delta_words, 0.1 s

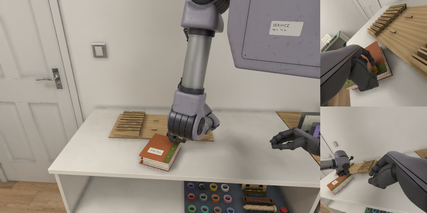R 418 496 639, -82 52 25, 16 -20 97, 4, tips 15 37 125, 21 57 125, 5 57 125, -12 57 122, -30 58 110. L 69 637 844, 0 100 0, 97 0 -23, 7, tips 14 -30 108, 22 -60 110, 5 -44 66, -11 -40 59, -27 -39 53. Base. Camera 690, -1 46 89, 100 2 0

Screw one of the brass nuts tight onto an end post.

R right 1 tipaway 0t500500500i500500500m500499500r500500500l500500500 L away 1 cw 26 close 7t502489496i499512493m500500497r500499499l500499498 B500500500
